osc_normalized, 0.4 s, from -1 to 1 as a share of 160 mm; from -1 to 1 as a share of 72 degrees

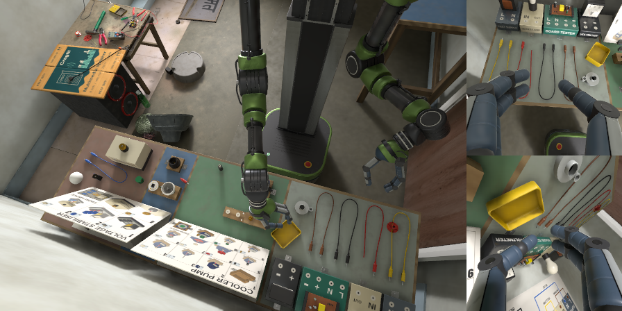R 672 69 915, 8 69 -71, -73 53 43, 18, tips 0 -18 145, 12 17 147, -12 17 147. L 476 331 1029, 71 0 -70, 0 -100 0, 40, tips 0 29 145, 12 -28 146, -12 -28 146. Base. Camera 840 57 1912, -34 -23 -91, -32 94 -12

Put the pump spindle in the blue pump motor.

[0.052, -0.243, -0.028, -0.248, -0.051, 0.283, 0.71, 0.000, 0.000, 0.000, 0.000, 0.000, 0.000, 0.000, 0.000, 0.000, -0.001, 0.002, 0.000, 0.000, 0.000, 0.000, 0.37, 0.000, 0.000, 0.000, 0.000, 0.000, 0.000, 0.000, 0.000, 0.000, 0.000, 0.000, 0.000]
